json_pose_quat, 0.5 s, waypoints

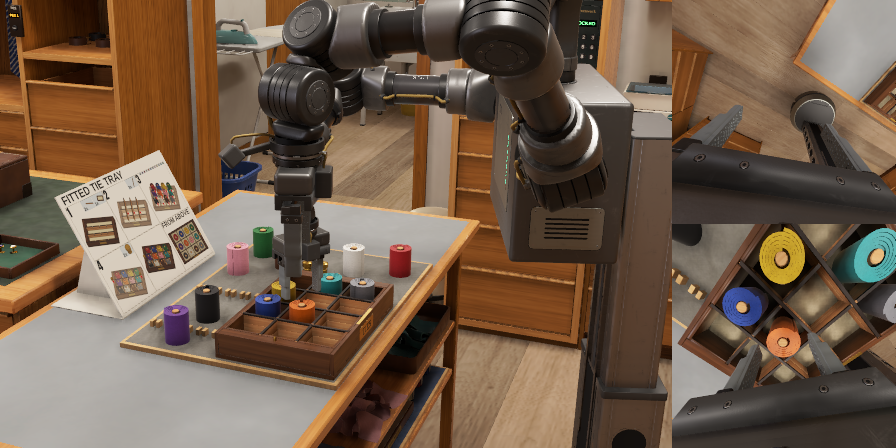R 507 -136 121, 1 0 -100, -77 -64 0, 65. L 449 474 444, 0 0 -100, 0 -100 0, 110. Base. Camera 328 1629 894, 6 -94 -34, -100 -6 0
{"right": {"position": [0.507, -0.136, 0.121], "rotation": [0.000, -0.904, 0.427, -0.005], "gripper": 0.065}, "left": {"position": [0.449, 0.474, 0.444], "rotation": [0.001, 1.000, 0.000, 0.000], "gripper": 0.110}, "base": [0.000, 0.000, 0.000]}

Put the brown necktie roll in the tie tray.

{"right": {"position": [0.544, -0.315, 0.123], "rotation": [0.000, -0.904, 0.427, -0.003], "gripper": 0.072}, "left": {"position": [0.449, 0.473, 0.444]}}
